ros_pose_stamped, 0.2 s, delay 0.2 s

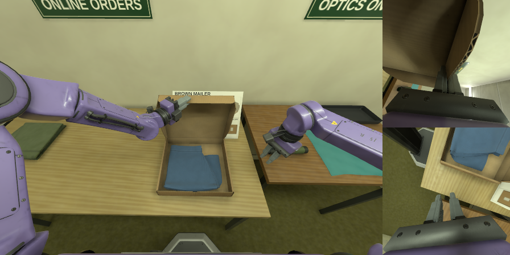R 409 -297 254, -8 16 -98, 88 48 0, 20. L 612 19 376, 75 -66 -2, 3 0 100, 7. Base. Head 0 48. Camera 127 0 742, 67 0 -74, 0 -100 0
right_pose: {position: {x: 0.4092, y: -0.2971, z: 0.2535}, orientation: {x: -0.508, y: -0.857, z: -0.047, w: 0.077}}
right_gripper: {position: 0.0200}
left_pose: {position: {x: 0.6121, y: 0.0191, z: 0.3758}, orientation: {x: 0.647, y: 0.304, z: 0.282, w: 0.640}}
left_gripper: {position: 0.0067}
base: {forward: 0.0000, left: 0.0000, turn_left: 0.000}
head: {pan: 0.002, tilt: 0.839}

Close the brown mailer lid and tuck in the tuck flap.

right_pose: {position: {x: 0.4102, y: -0.2971, z: 0.2530}, orientation: {x: -0.508, y: -0.857, z: -0.047, w: 0.077}}
left_pose: {position: {x: 0.6151, y: 0.0189, z: 0.3620}, orientation: {x: 0.606, y: 0.220, z: 0.362, w: 0.673}}
left_gripper: {position: 0.0056}
base: {forward: 0.0001, left: 0.0000, turn_left: 0.001}
